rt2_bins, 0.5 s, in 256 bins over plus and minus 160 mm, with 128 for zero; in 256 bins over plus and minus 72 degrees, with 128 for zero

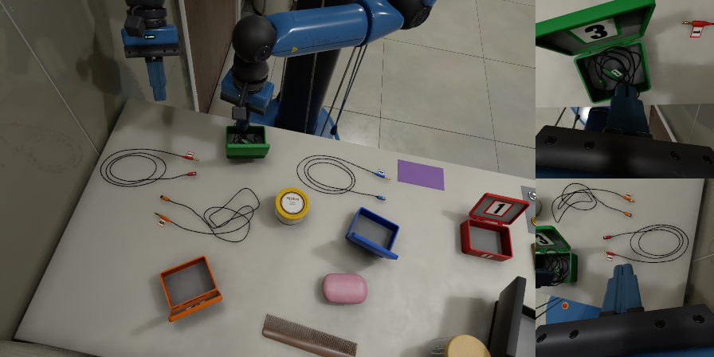R 415 -218 145, 50 26 -83, 51 -86 3, 0. L 356 -62 61, 5 -4 -100, -2 -100 4, 2. Base. Camera 805 103 714, -46 -9 -89, -34 94 8

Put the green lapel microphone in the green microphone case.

0 128 128 128 128 128 128 242 142 132 115 128 128 129 246 128 128 128
